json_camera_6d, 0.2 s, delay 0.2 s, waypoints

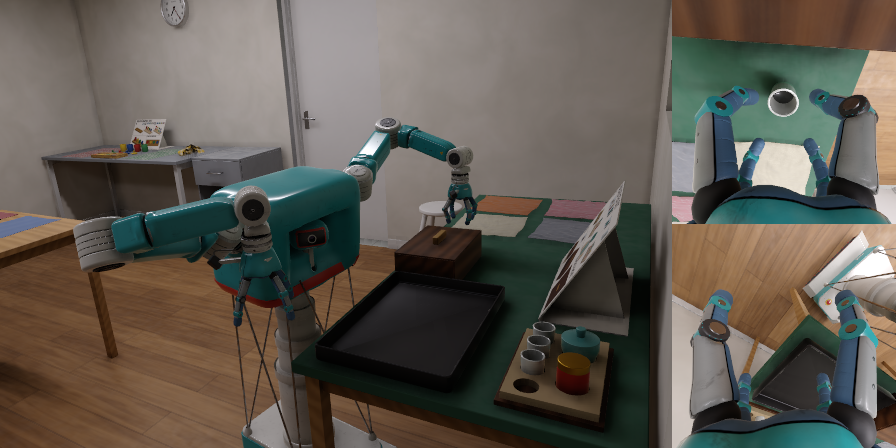R -145 168 1045, 8 95 29, 63 -28 73, 126, tips 0 -73 123, 72 0 123, 0 72 123, -72 0 123. L 429 -19 1767, 7 96 29, -95 16 -27, 74, tips 0 44 123, 44 0 123, 0 -44 123, -44 0 123. Base. Camera 635, -8 -95 -29
{"right": {"position": [-0.145, 0.168, 1.045], "rotation": [-0.772, -0.131, 0.622, 0.631, -0.275, 0.725], "gripper": 0.126, "thumb": [0.000, -0.073, 0.123], "index": [0.072, 0.000, 0.123], "middle": [0.000, 0.072, 0.123], "ring": [-0.072, 0.000, 0.123]}, "left": {"position": [0.429, -0.019, 1.767], "rotation": [0.307, 0.251, -0.918, -0.949, 0.157, -0.275], "gripper": 0.074, "thumb": [0.000, 0.044, 0.123], "index": [0.044, 0.000, 0.123], "middle": [0.000, -0.044, 0.123], "ring": [-0.044, 0.000, 0.123]}, "base": [0.000, 0.000, 0.000]}

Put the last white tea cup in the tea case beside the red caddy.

{"right": {"position": [-0.144, 0.168, 1.046], "rotation": [-0.772, -0.130, 0.622, 0.631, -0.275, 0.725], "gripper": 0.126, "thumb": [0.000, -0.073, 0.123], "index": [0.072, 0.000, 0.123], "middle": [0.000, 0.072, 0.123], "ring": [-0.072, 0.000, 0.123]}, "left": {"position": [0.432, 0.009, 1.775], "rotation": [0.317, 0.249, -0.915, -0.946, 0.159, -0.284], "gripper": 0.074, "thumb": [0.000, 0.044, 0.123], "index": [0.043, 0.000, 0.123], "middle": [0.000, -0.044, 0.123], "ring": [-0.044, 0.000, 0.123]}, "base": [0.000, 0.000, 0.000]}
